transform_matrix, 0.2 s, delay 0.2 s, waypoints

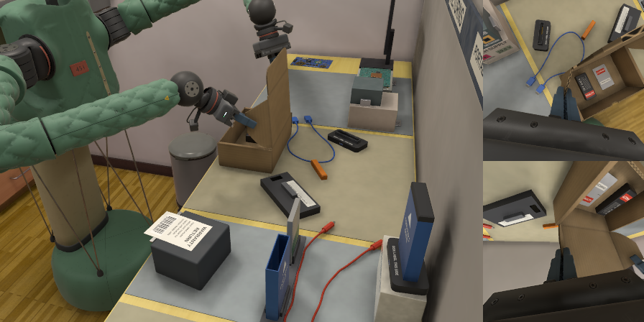R 859 -161 172, 61 52 -60, -67 74 -5, 3. L 840 125 200, 36 -18 -91, -54 -84 -5, 3. Base. Camera 1277 -1111 711, -36 76 -54, 91 41 -4
right matrix: -0.420 -0.672 0.610 0.859 -0.434 0.739 0.516 -0.161 -0.797 -0.048 -0.602 0.172; gripper: 0.003
left matrix: 0.760 -0.540 0.363 0.840 -0.511 -0.841 -0.181 0.125 0.403 -0.048 -0.914 0.200; gripper: 0.003
base: 0.000 0.000 0.000

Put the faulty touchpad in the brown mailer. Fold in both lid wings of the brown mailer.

right matrix: -0.478 -0.548 0.687 0.853 -0.354 0.835 0.421 -0.153 -0.804 -0.042 -0.593 0.171; gripper: 0.001
left matrix: 0.825 -0.401 0.399 0.836 -0.380 -0.915 -0.133 0.118 0.418 -0.042 -0.907 0.199; gripper: 0.001
base: -0.001 0.000 0.000
